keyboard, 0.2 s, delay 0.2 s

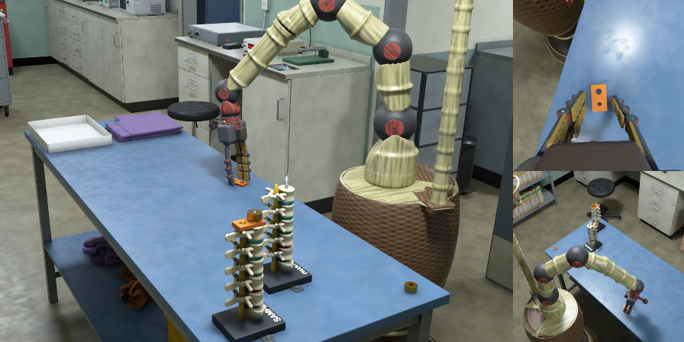R -48 725 1893, 12 99 -8, -59 0 -81, 53. Base. Camera 749, 1 35 94, 100 -2 0

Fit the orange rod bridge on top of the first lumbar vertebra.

> d1 x34
